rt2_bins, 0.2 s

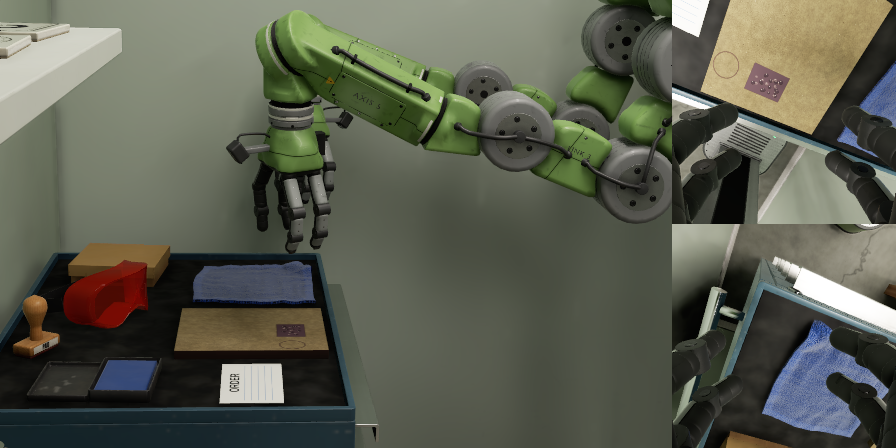R 600 -178 125, -1 12 -99, -52 85 11, 71, tips 18 -48 147, 18 40 147, -18 40 147, -18 -40 147. L 593 198 152, 1 -11 -99, 52 -85 10, 71, tips 18 47 147, 18 -40 147, -18 -40 147, -18 40 147. Camera 483 1643 518, 3 -97 -24, -100 -4 2

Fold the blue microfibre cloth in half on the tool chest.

0 128 136 121 133 126 153 150 128 133 128 128 123 128 128 123 128 128 133 128 128 111 119 122 131 151 150 128 123 128 128 134 128 128 134 128 128 122 128
